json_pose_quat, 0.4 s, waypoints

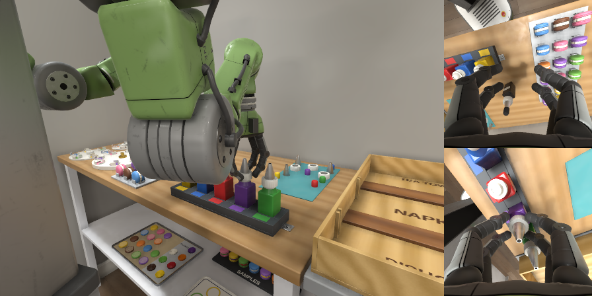R 315 -192 973, 1 0 -100, 70 -72 0, 25, tips 19 -21 147, 18 20 146, -18 20 146, -18 -20 146. L 435 100 1045, 0 0 -100, 58 81 0, 52, tips 19 34 146, 18 -34 146, -18 -34 146, -18 34 146. Base. Camera -197 -318 1170, 91 32 -25, 32 -95 -4
{"right": {"position": [0.315, -0.192, 0.973], "rotation": [0.000, -0.927, -0.375, -0.004], "gripper": 0.025, "thumb": [0.019, -0.021, 0.147], "index": [0.018, 0.020, 0.146], "middle": [-0.018, 0.020, 0.146], "ring": [-0.018, -0.020, 0.146]}, "left": {"position": [0.435, 0.100, 1.045], "rotation": [0.003, -0.306, -0.952, -0.001], "gripper": 0.052, "thumb": [0.019, 0.034, 0.146], "index": [0.018, -0.034, 0.146], "middle": [-0.018, -0.034, 0.146], "ring": [-0.018, 0.034, 0.146]}, "base": [0.000, 0.000, 0.000]}

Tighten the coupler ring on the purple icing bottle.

{"right": {"position": [0.315, -0.193, 0.979], "rotation": [0.001, -0.792, -0.611, -0.001], "gripper": 0.029, "thumb": [0.018, -0.023, 0.147], "index": [0.018, 0.023, 0.146], "middle": [-0.018, 0.023, 0.147], "ring": [-0.018, -0.023, 0.147]}, "left": {"position": [0.434, 0.099, 1.045], "gripper": 0.053, "thumb": [0.019, 0.035, 0.146], "index": [0.018, -0.034, 0.147], "middle": [-0.018, -0.035, 0.147], "ring": [-0.018, 0.035, 0.146]}}
